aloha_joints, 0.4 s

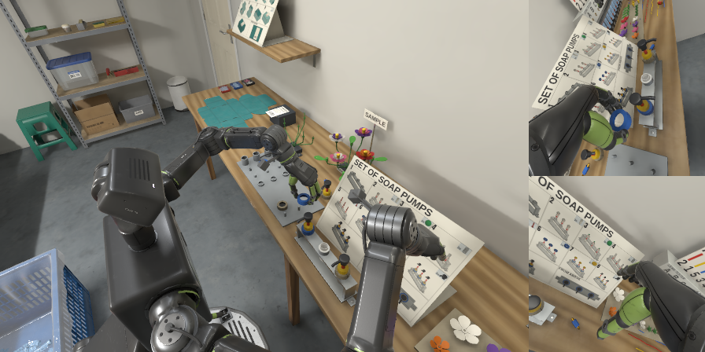R joints 100 55 -63 92 -105 96 -147, 530 -310 269, 0 0 -100, 100 0 0, 96, tips 15 -12 123, 21 106 124, 4 106 125, -13 107 122, -28 104 102. L joints 96 35 -75 97 93 -71 8, 495 48 177, -1 0 -100, -55 83 0, 34, tips 15 -24 124, 24 -73 125, 6 -73 125, -10 -43 56, -22 -42 51. Torso joints 270. Base. Camera 134 -522 849, 29 71 -65, 89 -45 -9
[1.674, 0.611, -1.304, 1.695, 1.624, -1.242, 0.133, 0.35, 0.015, -0.024, 0.124, 0.024, -0.073, 0.125, 0.006, -0.073, 0.125, -0.010, -0.043, 0.056, -0.022, -0.042, 0.051, 1.754, 0.951, -1.094, 1.601, -1.830, 1.667, -2.567, 1.00, 0.015, -0.012, 0.123, 0.021, 0.106, 0.124, 0.004, 0.106, 0.125, -0.013, 0.107, 0.122, -0.028, 0.104, 0.102, 0.270, 0.000, 0.000, 0.000]

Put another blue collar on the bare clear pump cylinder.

[1.741, 0.351, -1.338, 1.572, 1.593, -1.226, 0.236, 0.20, 0.017, -0.045, 0.118, 0.023, -0.061, 0.123, 0.006, -0.063, 0.122, -0.010, -0.043, 0.056, -0.022, -0.042, 0.051, 1.754, 0.952, -1.093, 1.602, -1.830, 1.667, -2.567, 1.00, 0.015, -0.012, 0.123, 0.021, 0.106, 0.124, 0.004, 0.106, 0.125, -0.013, 0.107, 0.122, -0.028, 0.104, 0.102, 0.270, 0.000, 0.000, 0.000]
